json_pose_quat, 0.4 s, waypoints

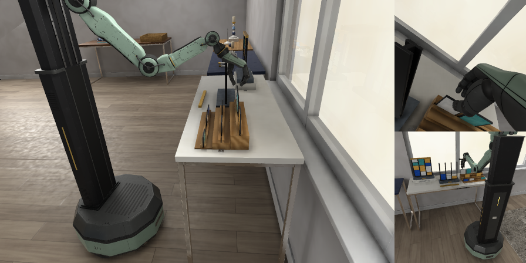R 767 216 997, 4 0 -100, 100 7 4, 20, tips 19 36 149, 27 76 150, 5 75 150, -17 76 145. Base. Camera 876 -1089 1381, -23 86 -46, 97 23 -5
{"arm": {"position": [0.767, 0.216, 0.997], "rotation": [0.013, 0.681, 0.732, 0.014], "gripper": 0.020, "thumb": [0.019, 0.036, 0.149], "index": [0.027, 0.076, 0.150], "middle": [0.005, 0.075, 0.150], "ring": [-0.017, 0.076, 0.145]}, "base": [0.000, 0.000, 0.000]}

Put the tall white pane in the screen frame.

{"arm": {"position": [0.767, 0.215, 0.969], "gripper": 0.013, "thumb": [0.019, 0.041, 0.149], "index": [0.027, 0.072, 0.150], "middle": [0.005, 0.071, 0.150], "ring": [-0.017, 0.071, 0.145]}}
